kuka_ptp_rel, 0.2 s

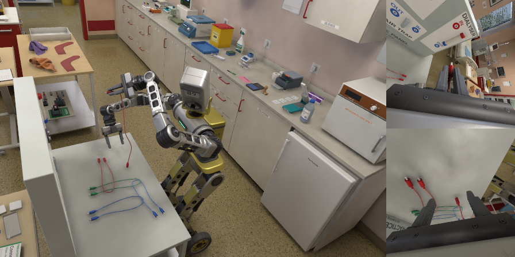R joints 58 55 -54 98 -79 87 117, 436 -203 90, -9 50 -86, -98 -18 0, 70. L joints 119 9 -63 89 -116 84 107, 464 -90 515, 80 -42 -42, 0 -71 71, 12. Torso joints 356. Base. Camera 683 1064 1168, -42 -69 -59, -89 44 11

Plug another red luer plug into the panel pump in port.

L: GRIP(0.0)
